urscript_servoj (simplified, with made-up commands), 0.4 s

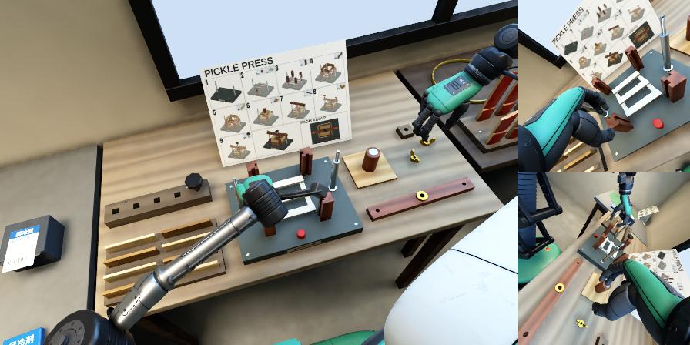R joints 106 61 -109 79 134 -76 -83, 494 -296 197, 0 0 -100, -4 100 0, 43, tips 15 18 125, 24 76 126, 6 76 126, -10 40 66, -22 39 60. L joints 61 55 -67 129 39 -84 66, 438 140 144, -1 4 -100, -100 3 2, 37, tips 15 -21 125, 24 -73 125, 6 -73 125, -10 -41 65, -21 -39 59. Torso joints 305. Base. Camera 70 183 796, 59 -6 -81, -24 -97 -10
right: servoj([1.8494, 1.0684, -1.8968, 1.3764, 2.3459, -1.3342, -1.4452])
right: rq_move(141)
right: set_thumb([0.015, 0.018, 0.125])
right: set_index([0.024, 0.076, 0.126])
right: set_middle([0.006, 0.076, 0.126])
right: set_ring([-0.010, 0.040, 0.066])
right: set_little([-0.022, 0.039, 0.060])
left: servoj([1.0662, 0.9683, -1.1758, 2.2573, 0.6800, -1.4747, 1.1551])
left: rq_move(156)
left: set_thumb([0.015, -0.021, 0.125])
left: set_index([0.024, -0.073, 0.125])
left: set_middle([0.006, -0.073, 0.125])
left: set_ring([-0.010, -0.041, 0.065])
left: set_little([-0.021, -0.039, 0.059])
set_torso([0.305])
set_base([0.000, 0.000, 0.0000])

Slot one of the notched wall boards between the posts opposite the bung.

right: servoj([1.8478, 1.0684, -1.8974, 1.3768, 2.3458, -1.3326, -1.4460])
right: set_little([-0.021, 0.039, 0.060])
left: servoj([1.0389, 1.2454, -1.1358, 2.3244, 0.7813, -1.2948, 1.0852])
left: rq_move(196)
left: set_thumb([0.015, -0.029, 0.124])
left: set_index([0.024, -0.066, 0.125])
left: set_middle([0.006, -0.066, 0.125])
left: set_ring([-0.010, -0.040, 0.066])
left: set_little([-0.021, -0.040, 0.060])
set_torso([0.306])
set_base([0.000, 0.000, 0.0002])
